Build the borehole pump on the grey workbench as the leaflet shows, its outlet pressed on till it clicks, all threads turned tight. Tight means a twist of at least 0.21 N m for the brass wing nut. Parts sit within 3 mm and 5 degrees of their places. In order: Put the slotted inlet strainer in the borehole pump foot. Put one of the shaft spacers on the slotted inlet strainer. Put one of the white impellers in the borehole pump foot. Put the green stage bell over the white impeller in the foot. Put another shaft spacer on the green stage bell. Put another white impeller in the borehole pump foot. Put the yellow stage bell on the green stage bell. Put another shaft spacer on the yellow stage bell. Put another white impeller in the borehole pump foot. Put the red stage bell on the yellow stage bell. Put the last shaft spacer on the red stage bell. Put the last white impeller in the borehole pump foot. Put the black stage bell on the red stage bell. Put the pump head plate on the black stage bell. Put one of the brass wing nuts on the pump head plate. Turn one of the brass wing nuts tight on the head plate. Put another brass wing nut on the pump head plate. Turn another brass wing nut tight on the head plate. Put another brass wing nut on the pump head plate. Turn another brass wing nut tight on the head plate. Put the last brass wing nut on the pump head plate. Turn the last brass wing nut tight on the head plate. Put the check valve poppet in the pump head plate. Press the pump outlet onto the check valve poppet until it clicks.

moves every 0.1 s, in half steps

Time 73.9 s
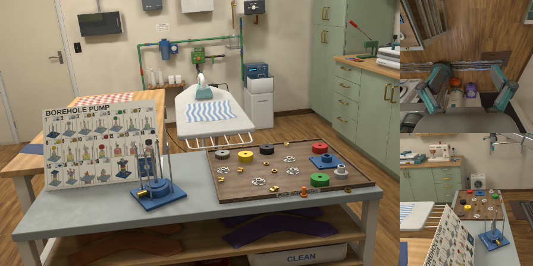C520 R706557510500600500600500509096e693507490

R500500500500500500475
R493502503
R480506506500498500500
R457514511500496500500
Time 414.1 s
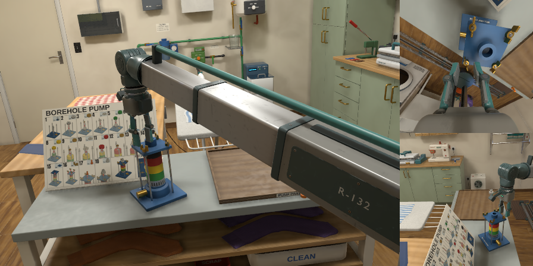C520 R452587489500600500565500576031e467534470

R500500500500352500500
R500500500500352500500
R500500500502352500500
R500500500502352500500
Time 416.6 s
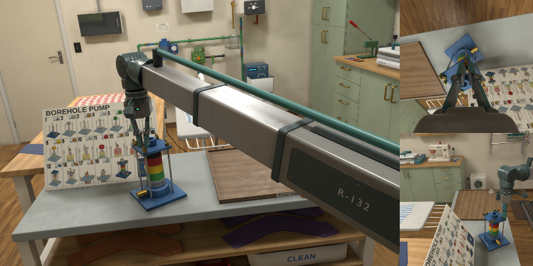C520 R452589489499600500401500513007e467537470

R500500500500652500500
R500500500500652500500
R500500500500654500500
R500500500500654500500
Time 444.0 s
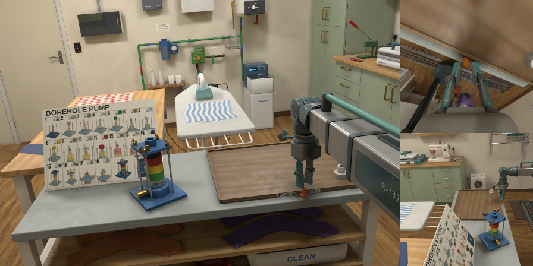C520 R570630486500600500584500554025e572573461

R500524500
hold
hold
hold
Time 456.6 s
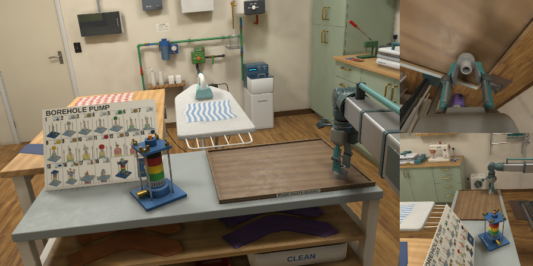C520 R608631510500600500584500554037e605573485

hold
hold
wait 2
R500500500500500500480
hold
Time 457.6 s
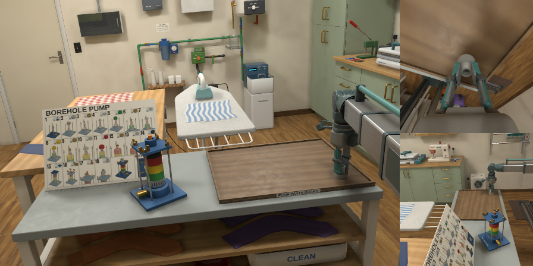C520 R608632510500600500584500554022e604575485

hold
R500500500500500500493
hold
R500500500500500500504
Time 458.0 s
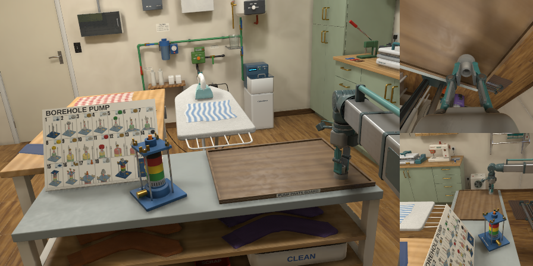C520 R608632510500600500584500554022e604575485

hold
hold
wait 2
R500486500
R498470500
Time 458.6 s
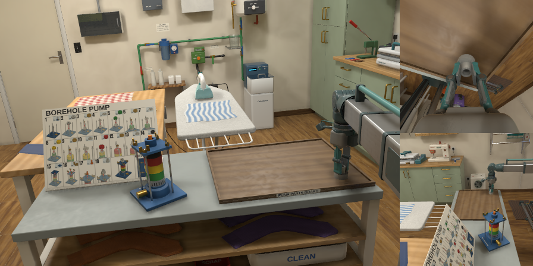C520 R608632510500600500584500554022e604574485

R494436499
R482410498
R453398498
R421404496
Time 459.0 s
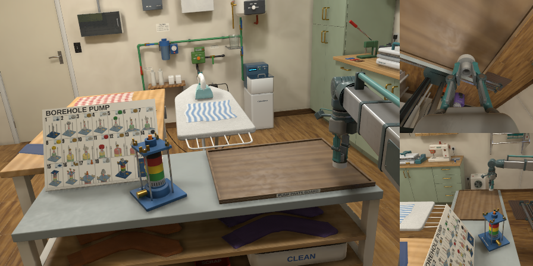C520 R605619509500600500584500554022e602563485

R391424495
R371440493
R363452491
R361456491
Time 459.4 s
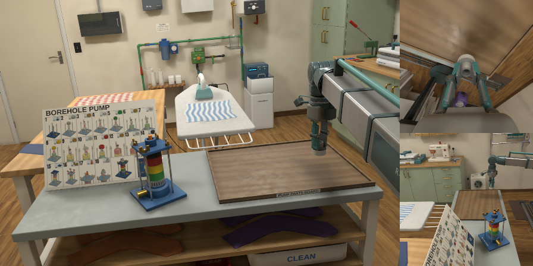C520 R588609509500600500584500554022e585553484

R360458493
R360458493
R360458493
R360458493
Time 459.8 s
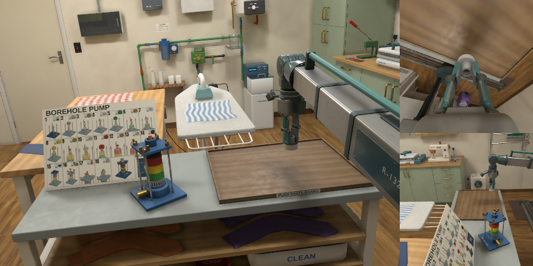C520 R562601507501600500584500554022e565547483

R360458493
R361458491
R361458491
R360458493
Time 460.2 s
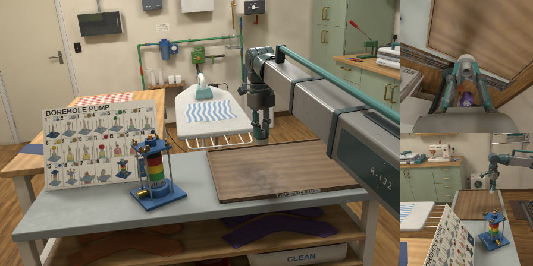C520 R539594506500600500584500554022e545541482

R360456493
R360458493
R360458493
R360458493
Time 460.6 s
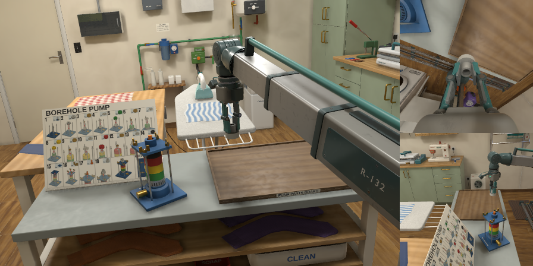C520 R516587505500600500584500554022e524535482

R360456493
R361458491
R361462491
R358468493
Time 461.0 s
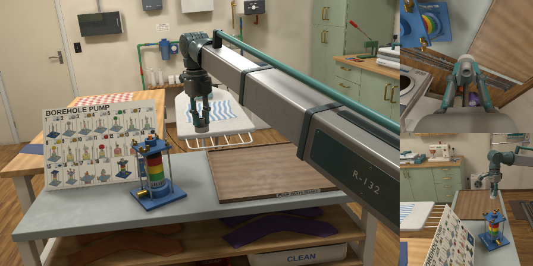C520 R492580504500600500584500553022e503528482

R357476492
R357484492
R363494491
R375500494
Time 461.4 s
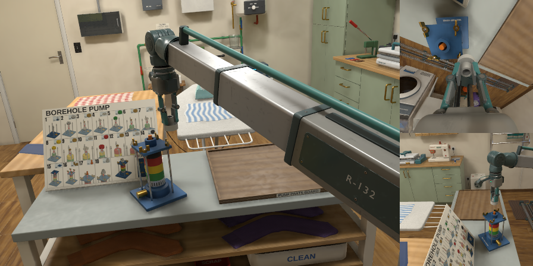C520 R469576503500600500584500553022e482525482

R401504495
R431504496
R464504498
hold
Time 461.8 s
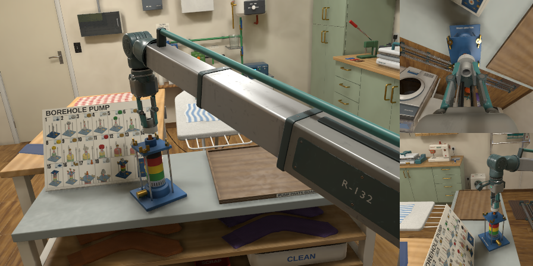C520 R456577502500600500584500553022e469526482

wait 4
R500500500
hold
hold
R500506500
R500514500
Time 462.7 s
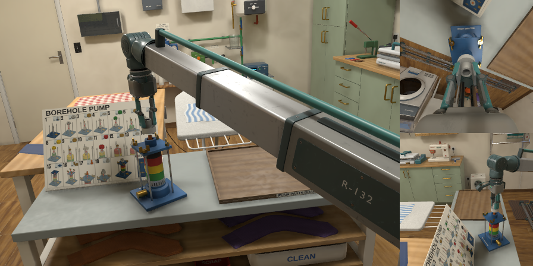C520 R454577502500600500584500554022e469526482

R500520500
R500522500
hold
R500508500
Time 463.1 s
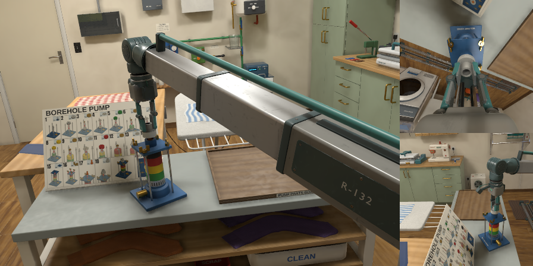C520 R454581502500600500584500554022e469529482

hold
hold
hold
R500502500
R500504500
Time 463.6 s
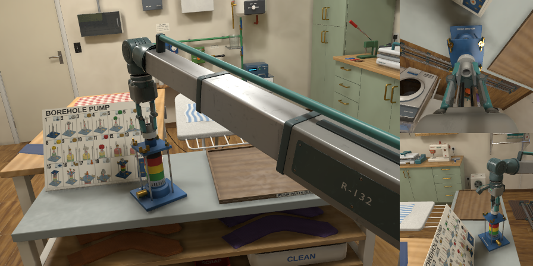C520 R454581502500600500584500554022e469529482

R500510500
R500512500
R500514500
R500514500
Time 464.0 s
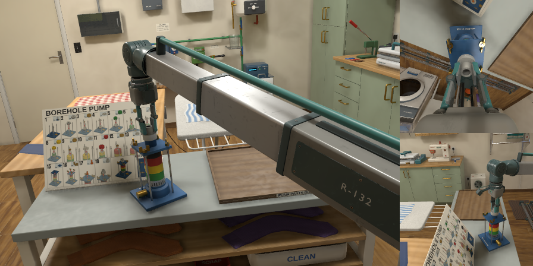C520 R454583502500600500584500554022e469531482

R500514500
R500514500
R500510500
hold
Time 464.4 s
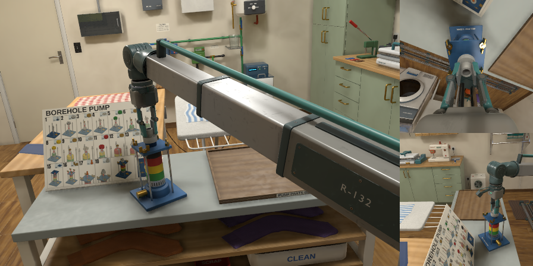C520 R454585502500600500584500554022e469533482

R500500500
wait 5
R500504500
R500510500
R500516500
R500522500
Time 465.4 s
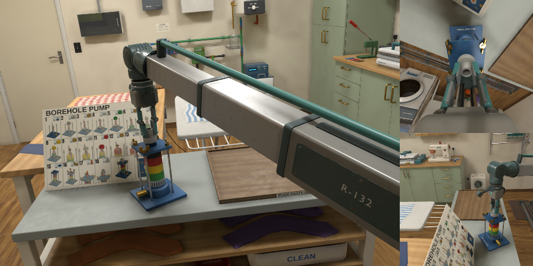C520 R454585502500600500584500554022e469533482

R500526500
R500530500
R500528500
hold
hold
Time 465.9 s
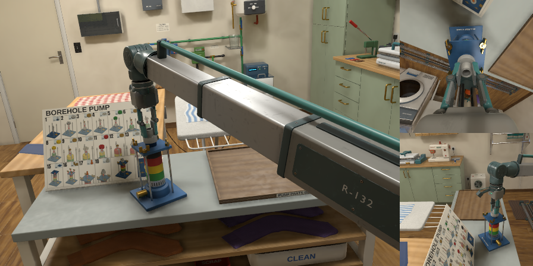C520 R455585502500600501584500554022e469534482

R500530502
R500534502
R500536502
R500538500
R500538500
hold
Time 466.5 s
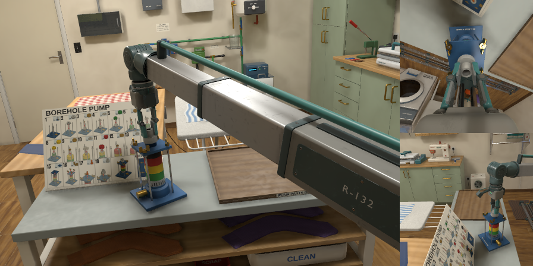C520 R455586502500600500584500554022e469534483

hold
R500532500
R500526500
R500518500
R500510500
R500502500
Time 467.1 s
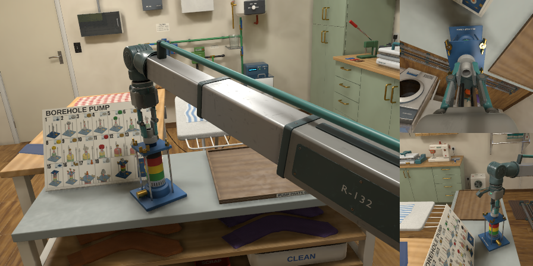C520 R455586502500600500584500554022e469534482

R500496500
hold
R500494500
hold
hold
R500500500
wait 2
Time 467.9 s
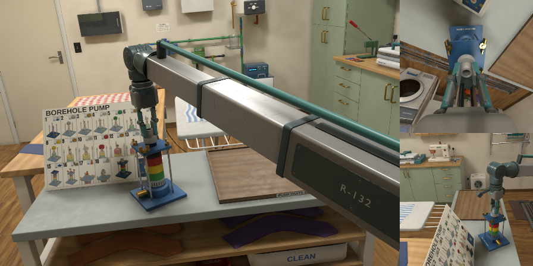C520 R455586502500600500584500554022e469533482

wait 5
R500500500500500500512
hold
hold
hold
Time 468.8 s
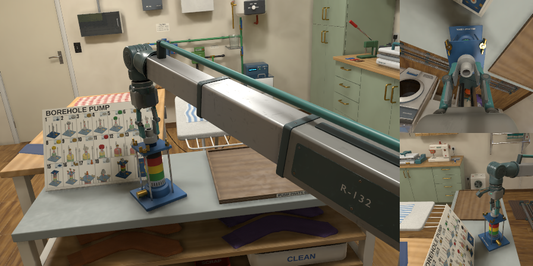C520 R454586502500600500584500554034e469533482

hold
hold
R500486500500500500516
R500470498
R503440496
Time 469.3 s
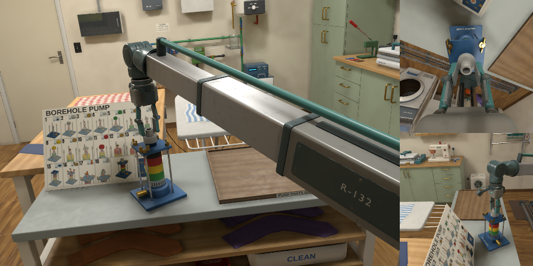C520 R455583502500600500584500554040e469532482

R509422488
R526416463
R547426434
R559444416
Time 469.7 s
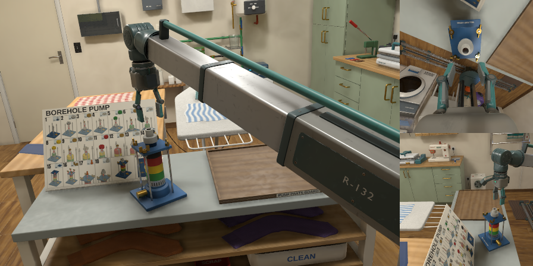C520 R459570495500600500584500554050e472520478

R559460414
R547474432
R532484454
R518492475
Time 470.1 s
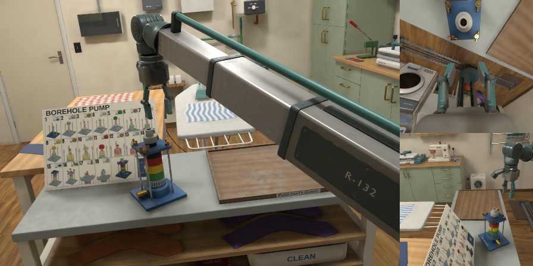C520 R467565484500600500584500554050e481516466

hold
hold
hold
hold
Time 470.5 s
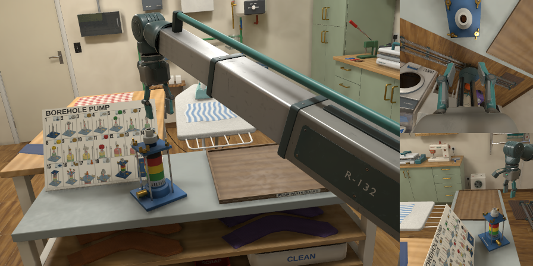C520 R467565484500600500584500554050e481515464

hold
hold
hold
hold
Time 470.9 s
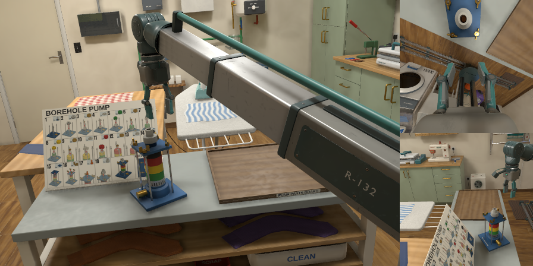C520 R467565484500600500584500554050e481515464

done
